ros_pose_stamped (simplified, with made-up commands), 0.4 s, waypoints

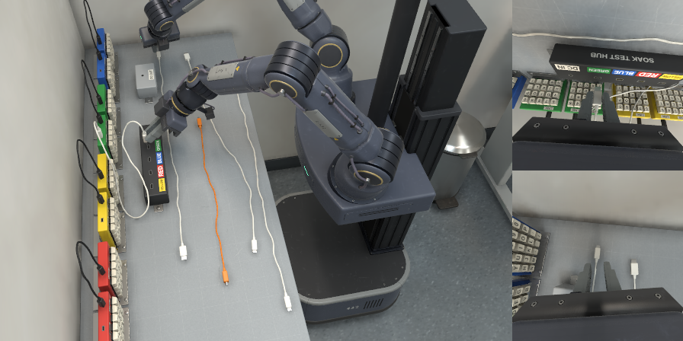R 538 -428 69, 9 -48 -87, -98 -19 0, 22. L 589 -40 95, 71 0 -71, 0 100 0, 16. Base. Camera 493 912 1123, -12 -60 -79, -98 19 0
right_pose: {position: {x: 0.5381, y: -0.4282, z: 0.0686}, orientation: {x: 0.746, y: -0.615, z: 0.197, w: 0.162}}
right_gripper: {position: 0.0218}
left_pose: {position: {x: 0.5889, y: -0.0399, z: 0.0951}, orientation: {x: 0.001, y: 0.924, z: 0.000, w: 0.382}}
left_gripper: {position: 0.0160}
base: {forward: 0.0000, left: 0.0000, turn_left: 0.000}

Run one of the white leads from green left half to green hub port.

right_pose: {position: {x: 0.5382, y: -0.4283, z: 0.0687}, orientation: {x: 0.744, y: -0.617, z: 0.198, w: 0.162}}
left_pose: {position: {x: 0.5876, y: -0.0412, z: 0.0808}, orientation: {x: 0.001, y: 0.924, z: -0.002, w: 0.382}}
left_gripper: {position: 0.0000}
base: {forward: -0.0001, left: 0.0002, turn_left: 0.000}
